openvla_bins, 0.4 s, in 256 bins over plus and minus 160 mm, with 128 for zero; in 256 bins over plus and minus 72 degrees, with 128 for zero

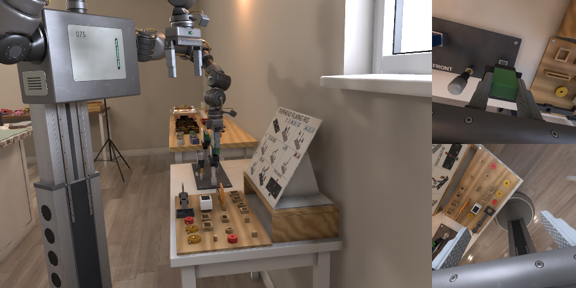R -86 -203 1028, 4 98 20, -54 19 -82, 110. L 6 2 1624, 5 98 20, 12 19 -97, 35. Base. Camera 512, -4 -98 -20

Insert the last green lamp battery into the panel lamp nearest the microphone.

128 128 128 128 128 128 255 126 129 127 128 128 128 1 128 128 128
